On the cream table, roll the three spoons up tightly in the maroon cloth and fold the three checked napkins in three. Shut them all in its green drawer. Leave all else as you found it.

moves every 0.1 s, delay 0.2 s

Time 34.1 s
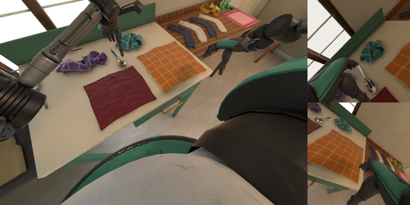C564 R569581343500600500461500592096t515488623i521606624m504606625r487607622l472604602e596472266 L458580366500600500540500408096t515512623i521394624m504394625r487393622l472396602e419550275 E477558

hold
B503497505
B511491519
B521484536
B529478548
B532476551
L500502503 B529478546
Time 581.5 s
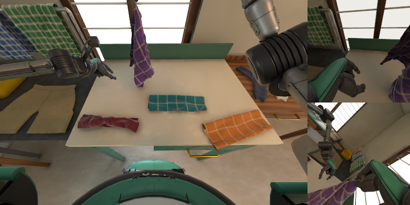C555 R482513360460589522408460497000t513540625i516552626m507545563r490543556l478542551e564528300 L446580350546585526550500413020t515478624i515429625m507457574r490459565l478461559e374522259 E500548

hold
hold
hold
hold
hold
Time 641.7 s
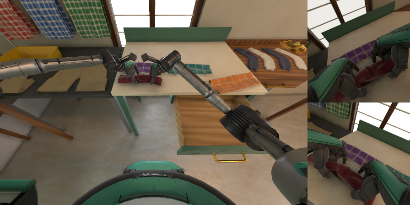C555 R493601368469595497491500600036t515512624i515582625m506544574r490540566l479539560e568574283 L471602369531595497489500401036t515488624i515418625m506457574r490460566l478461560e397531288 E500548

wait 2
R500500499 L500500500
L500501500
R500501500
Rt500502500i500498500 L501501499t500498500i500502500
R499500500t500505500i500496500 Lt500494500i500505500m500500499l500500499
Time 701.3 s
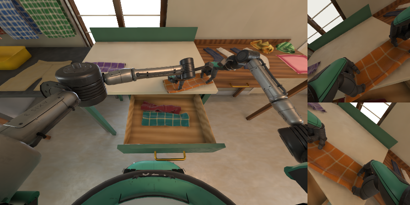C555 R575603368489599496465500594021t515522624i515572626m506544574r490540566l479539560e600567266 L531604356512599503520501402020t515478625i515429625m507457574r490460566l479461560e451546299 E500548

R500503499 L501503500
L500504500
R500503500 L500504500
Rt500503499i500497499 Lt501497500i501503500
R499504501t500508498i501491498m500500498r500500499l500500498 L500503501t501491498i501508498m500500498r500500498l500500498
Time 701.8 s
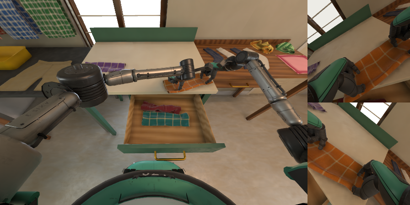C555 R575604368489599496465500594021t515522624i515572626m506544574r490540566l479539560e600568266 L532604356512599503520501402020t515478624i515429625m507457574r490460566l479461560e451546300 E500548

R499503501t500513497i501487497m500500497r500500497l500500497 Lt502486497i502513497m500500497r501500497l501500497
R500503502t501512497i502487497m500500497l501500497 L500503502t501486497i501513497m500500497
R500502502t501509498i501491498m500500497r500500497l501500497 L499503502m500500497r500500497l501499497
R499502501500499500500t500506499i500494499m500500497r500500497 L499502502t500494499i501505499m500500497r500500497
R499501501t500504500m500500497l500500497 L499502502t500495499i501504499m500500497l500500498
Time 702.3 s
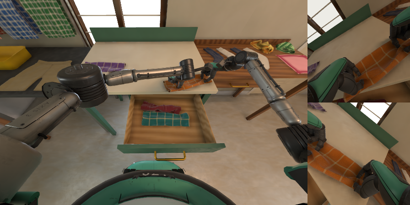C555 R574604369489599496465500594002t516534622i517559622m506544571r491540563l479539557e600568267 L532605357512599503520501402000t516465622i516442622m507457571r490460563l479461557e451547299 E500548

R499502502t500505500i500496500m500500497r499500497 L500502502i501504499m500500497r500500497l500500498
Rt500506499i501496499m500500497l500500498 L500502502t500496499m500500497l500500498
R499503502t500506499i501495499m500500497r500501497l500501498 L499503503t500496499i500504499m500500497r500499497l500499498
R499503502t500507498i501495499m500500497 L499503503t500495499m500500497l500499498
R499502503r500501498 L499503503i500505499
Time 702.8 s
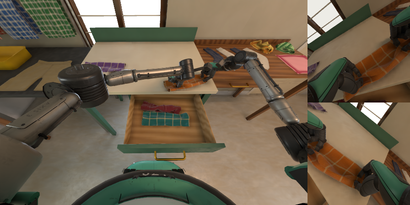C555 R574604370489599496465500594000t516538622i517554622m507544567r490540559l479539554e599568268 L532605357512599503520501402000t516461621i517445622m507457567r490460559l479460554e452547299 E500548

R499503503i501495498m500501498r499501499l500501499 Lm500499498r499499499l500499499
R499503503t500507498i501495498 L499504503t500494499r499499499l500499499
R499503502r500501499l500501499 L499504503i501506498
R499503502r500501499l500501499 L499504503t500493498m500499499r500499499
R499503503t500507498i500494498 L499504503t500493498i501507498
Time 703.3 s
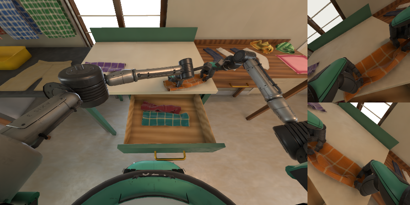C554 R574604371489599496465500593000t516539622i517553622m507545563r490541557l478541552e598568269 L531605358512599503519501402000t516461622i517446623m507456563r490459557l478459552e452547300 E500548

Rr500502499 L499503504r500498499
hold
L499504502t500492498i501507498
R500504501t500508498
hold
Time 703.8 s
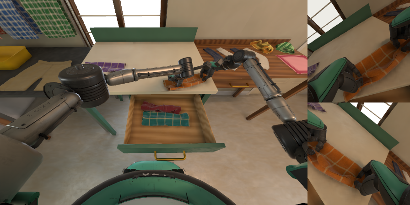C554 R573604371489599496465500593000t516539622i517553623m507545563r490543556l478542551e598568269 L531605359512599503519501402000t516461622i517446623m507455562r490457556l478458551e452547299 E500548

R500503501 Lt500491497i501508497
Ri501493498 L499504502
Rt500508497
hold
Rt500509497i501492497
R500502501 L499502501
R500499501 L499499501499499500500
R500495500 L499494501
R500490500 L499490500
R500486499 L499487499
R500485499500501500500 L499485498
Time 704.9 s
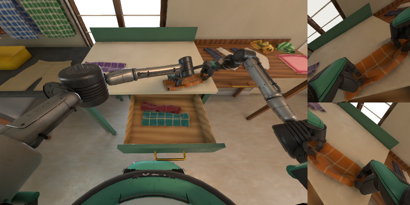C555 R573603371489599496465500593000t516540623i517553623m507545563r490543556l478542551e598567269 L531604359512599502520500402000t516461623i516445624m507455562r490457556l478458551e452546299 E500548

R500485498 L499485498
R500485499 L500485499
R500485499 L500485499
R500485499 L500485499
R500485499 L499485499
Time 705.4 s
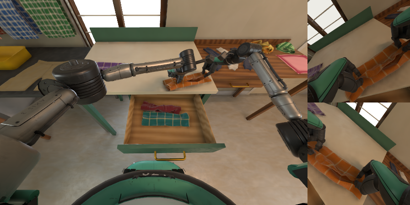C555 R573597371489599496465500594000t516540623i517553623m507545563r490543556l478542551e599565269 L531598359512599503520500402000t516461623i516445624m507455562r490457556l478458551e451544300 E500548

R500486499 L499486499
R500489499 L499488499
R500490499 L499491499
R500493500 L499493499499500500500
R500496500 L500496500
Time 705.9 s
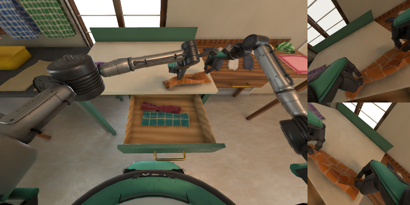C555 R573590370489599496465500594000t516540623i517553623m507545563r490543556l478542551e600563270 L531591358512599502520500402000t516461623i516445624m507455562r490457556l478458551e450541301 E500548

hold
hold
hold
hold
R500503500 L500503500
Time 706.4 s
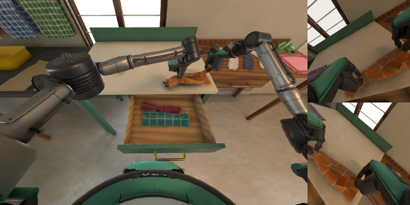C555 R573588370489599496465500594000t516540623i517553623m507545563r490543556l478542551e600563271 L530588358512599502520499402000t516461623i516446624m507455562r490457556l478458551e450540301 E500548

R500507500 L501507502501500500500e500500500
R499511500 L501511503e502501500
R499512500 L501513503
R500513500 L502514502
R500515500 L501515501
R500515500 L501515500
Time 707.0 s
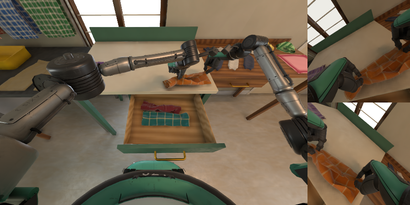C555 R573591370489599496465500594000t516540623i517553623m507545563r490543556l478542551e600564270 L531592359512599502520500402000t516461623i516446624m507455562r490457556l478458551e450541300 E500548

R500515501 L501516500
R500514501 L501514500
R500514500 L501513500
R500512500 L501511499
R500510500 L501509499
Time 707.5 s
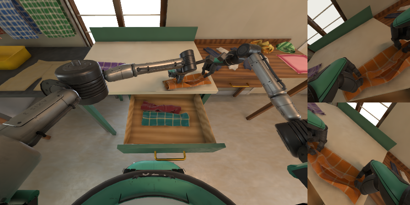C555 R573599370489599495465500594000t516540623i517553623m507545563r490543556l478542551e599566269 L531600360512599502520500402000t516461623i516446624m507455562r490457556l478458551e452544300 E500548

L500505500
R500502500 L500502500
hold
hold
hold
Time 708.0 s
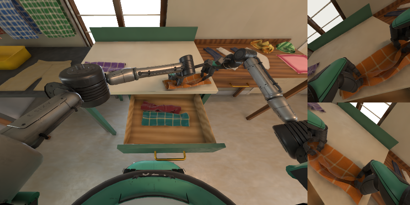C555 R573603371489599496465500594000t516540623i517553623m507545563r490543556l478542551e598567269 L532604359512599502520500402000t516461623i516445624m507455562r490457556l478458551e453546299 E500548

R501499499
hold
R501499498t500505499i501496499m500500502r500499502l500499501
R501498498t499497501i499503501m500500504r500498505l501498505
R501498497t499490502i498510502m500498508r500496507l501498507
R501497498t499492501i499508501m500499509r500498507l501499506
R500497498t500489501i499510501r500499505
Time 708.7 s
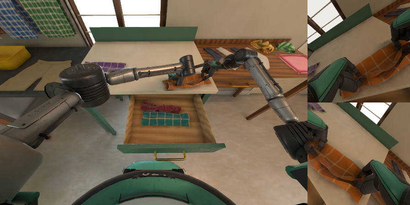C555 R574603370489599496465500594000t516540623i517554624m507545565r490542558l478540552e599567268 L532604359512599502520500402000t516461623i516445624m507455562r490457556l478458551e453546299 E500548

R501495498t500497500i500502500m499500502l500500502
R501494497t500494500i499506500m499500501r500500502
R501494497t500498500i500502500
R500494497t500493500i500508500m500500501l500500501
R501495497t500498500i500502500
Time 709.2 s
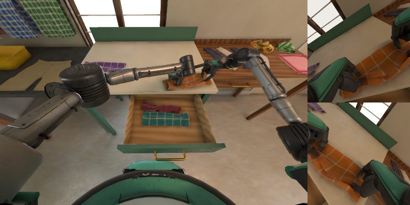C555 R574601369489599496465500594010t515529624i515564625m506543573r490540565l479539559e600567267 L532604359512599502520500402000t516461623i516445624m507455562r490457556l478458551e453546299 E500548

R501495497t500493500i499507500
R501495497t500498500i499502500
R501495497t500493500i500507500
R501496496t500498500i500502500
R501496496t500493500i500506500
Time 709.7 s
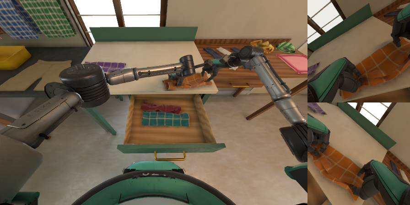C555 R574598367489599496465500594021t515522624i515572625m506543574r490540566l478539560e601566266 L532604359512599502520500402000t516461623i516445624m507455562r490457556l478458551e453546299 E500548

R502496496500500501500t500498500i500502500
R502496496t500493500i500507500
R502496496t500493500i500507500
hold
hold
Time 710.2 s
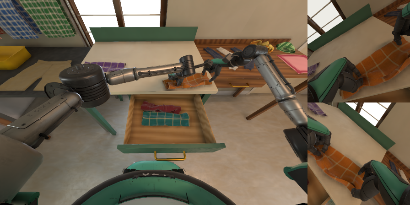C555 R575597366488599496465500594030t515516624i515578625m506543574r490540566l478539560e602566265 L532604359512599502520500402000t516461623i516445624m507455562r490457556l478458551e453546299 E500548

hold
hold
R499504499499500499500
R498509499498500499500i500499500
R498512498498500499500
R498511499498500499500t500501500
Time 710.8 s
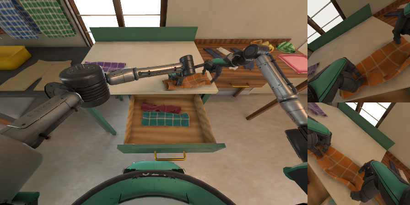C555 R575596365488599495465500594039t515510624i515584625m506543574r490540566l478539560e603566264 L532604359512599502520500402000t516461623i516445624m507455562r490457556l478458551e453546299 E500548

R498511499498500498500
R498510499498499499500
R499507499
R500502499499500500500
hold
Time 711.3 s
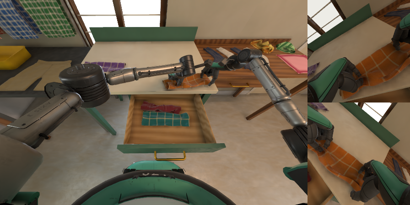C555 R574602364490599491465505594038t515510624i515583625m506543574r490540566l478539560e601567265 L532604359512599502520500402000t516461623i516445624m507455562r490457556l478458551e453546299 E500548

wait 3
R500501500
R500502500
hold
hold
R500503499
hold
hold
Rt500501500i500497501
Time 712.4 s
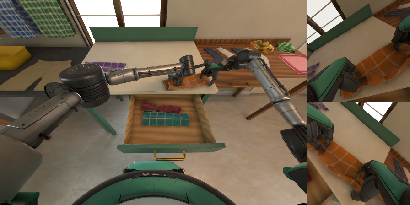C555 R575603364490599491465505594038t515510624i515583625m506543574r490540566l478539560e601567265 L532604359512599502520500402000t516461623i516445624m507455562r490457556l478458551e453546299 E500548

R499503500t500502500i500497500
R499503501t501506500i501492500m500500498r500501498l500500498
R499503502t500503500i500497500m500501500r499500500l501500500
R499503502t500502500i500497500m500500501
R499503501t500506499i500493499m500500499r500500499l500500499
R499503501t500502500i500497500m500499500r501500500l500500501
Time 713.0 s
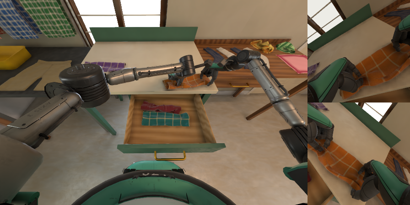C555 R574603365490599492465504594032t515514624i515579625m506544573r490540565l479539559e601567265 L532604359512599502520500402000t516461623i516445624m507455562r490457556l478458551e453546299 E500548

R500503502t500504500i500496500
R500502502m500500501r500500501l500500501
R499503501t501509499i501493499m500500498r499500498l500500498
R499503501t501514498i501487498m500500497r500500497l501500497
R499503502t501514498i502487498m500500497r500500497
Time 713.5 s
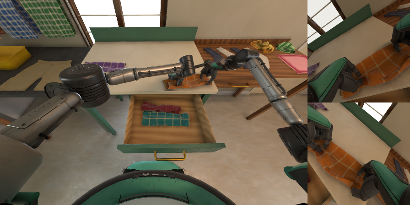C555 R574603366490599491465505594025t515518624i515574625m506543574r491540566l479539560e600567267 L532604359512599502520500402000t516461623i516445624m507455562r490457556l478458551e453546299 E500548

Rt500511498i501489498m500500497r500500497l501501497
R499502502t500508498i500492499m500500497r500500497
R499501502t500507498i500494499m500500497r500500497l500500498
R499501502t500506499i500495499m500500497r500500497l500500498
R499502502t500506499i501495499m500500497l500500498
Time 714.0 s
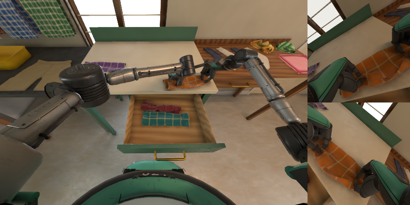C555 R573604367490599491465505594003t516533622i517560623m506543570r490540562l479540556e599567267 L532604359512599502520500402000t516461623i516445624m507455562r490457556l478458551e453546299 E500548

R499502502m500500497r500501497l500501498
R499502502t500504499i500496499m500501498l500501498
R499502502t500505499i500496499m500501498l500501498
R499503502i500495499r499501499
R499503502t500506499m500501499l500501499
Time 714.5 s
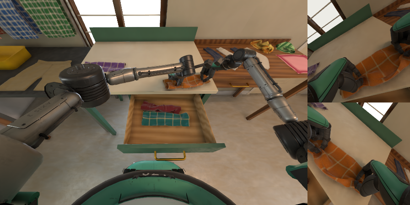C555 R573604368490599491465505594000t516539622i517554622m506543564r490541557l479541553e598567269 L532603359512599502520500402000t516461623i516445624m507455562r490457556l478458551e453546299 E500548

R499503502i501495499r499502499
R499503503t500507498i501494498
R499503503t500508498
R499503502
hold
